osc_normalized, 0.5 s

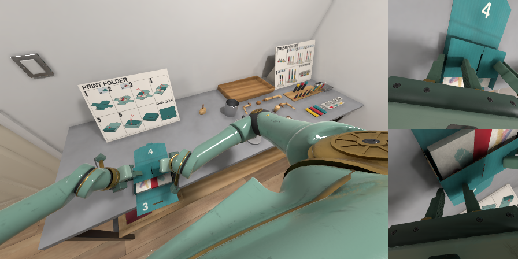R 413 -80 37, 56 20 -80, 21 91 37, 35. L 439 58 35, 22 -40 -89, -22 -91 36, 35. Base. Camera 127 -42 581, 55 -35 -76, -54 -84 0

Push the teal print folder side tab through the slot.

[-0.001, -0.013, 0.055, 0.000, 0.000, 0.000, 0.36, 0.000, 0.000, 0.000, 0.000, 0.000, 0.000, 0.36, 0.000, 0.000, 0.000]
